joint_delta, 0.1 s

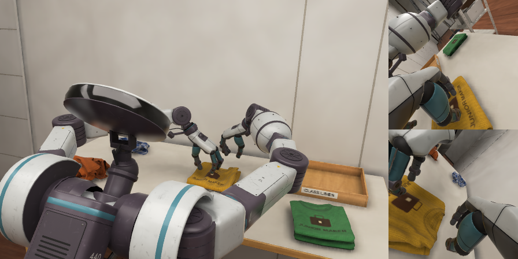R joints 129 20 -79 51 107 -64 -59, 1021 -34 893, 26 0 -97, 15 99 4, 37, tips 22 29 153, 30 86 155, 6 87 154. L joints 133 37 -89 89 110 -58 -46, 832 24 881, 20 -1 -98, 0 100 0, 38, tips 21 -29 153, 30 -86 154, 6 -89 154. Torso joints 232. Base. Camera -482 -473 1487, 88 37 -30, 40 -92 3

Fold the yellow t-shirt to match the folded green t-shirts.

R494511516495522467488501t500499500i500501500m500501500 L494494519443523473475501t500500500i500499500m500501500 B500500500
